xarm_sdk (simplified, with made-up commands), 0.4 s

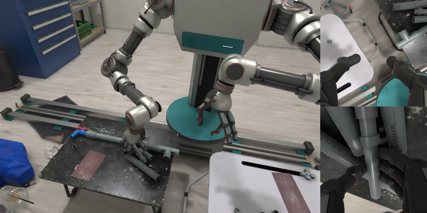R 463 -223 346, -15 -21 -97, 86 -50 -2, 15, tips 0 -18 145, 23 14 147, 0 15 147, -23 15 146. L 432 82 562, 29 -14 -95, -45 -90 -1, 41, tips 0 30 145, 23 -102 129, 0 -29 147, -23 -102 129. Base. Camera 979 109 1058, -73 -29 -62, -38 92 2
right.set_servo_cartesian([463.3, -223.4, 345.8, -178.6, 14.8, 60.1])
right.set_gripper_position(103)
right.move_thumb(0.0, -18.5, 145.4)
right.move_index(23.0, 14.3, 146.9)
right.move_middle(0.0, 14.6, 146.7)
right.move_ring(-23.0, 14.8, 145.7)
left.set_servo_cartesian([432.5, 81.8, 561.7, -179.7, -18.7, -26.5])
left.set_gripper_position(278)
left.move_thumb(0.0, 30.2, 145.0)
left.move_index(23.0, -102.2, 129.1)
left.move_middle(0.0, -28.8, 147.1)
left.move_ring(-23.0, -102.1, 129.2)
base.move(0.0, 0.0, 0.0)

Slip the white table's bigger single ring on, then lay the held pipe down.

right.set_servo_cartesian([463.0, -223.1, 343.9, -178.4, 14.6, 60.2])
right.set_gripper_position(148)
right.move_thumb(0.0, -21.8, 145.5)
right.move_index(23.0, 17.6, 147.0)
right.move_middle(0.0, 18.0, 146.9)
right.move_ring(-23.0, 18.1, 145.7)
left.set_servo_cartesian([432.6, 81.8, 561.6, -179.7, -18.6, -26.5])
left.set_gripper_position(283)
left.move_thumb(0.0, 31.1, 144.9)
left.move_index(23.0, -101.9, 129.6)
left.move_middle(0.0, -28.8, 147.0)
left.move_ring(-23.0, -101.4, 129.9)
